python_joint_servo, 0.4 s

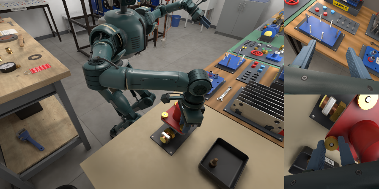R joints 104 60 -101 79 -84 92 170, 511 -413 899, 1 0 -100, -47 88 0, 26. L joints 122 92 -99 128 -111 64 40, 464 381 1047, 84 0 -55, 0 -100 -1, 60. Torso joints 281. Base. Camera 503 -777 1354, -31 67 -67, 90 43 1
right.servo_j([1.810, 1.045, -1.763, 1.370, -1.461, 1.602, 2.968])
right.gripper.move(0.026)
left.servo_j([2.137, 1.613, -1.721, 2.237, -1.941, 1.120, 0.705])
left.gripper.move(0.060)
torso.move(0.281)
base.move(0.000, 0.000, 0.000)

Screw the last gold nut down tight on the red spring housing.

right.servo_j([1.809, 1.043, -1.763, 1.369, -1.460, 1.602, 2.968])
right.gripper.move(0.041)
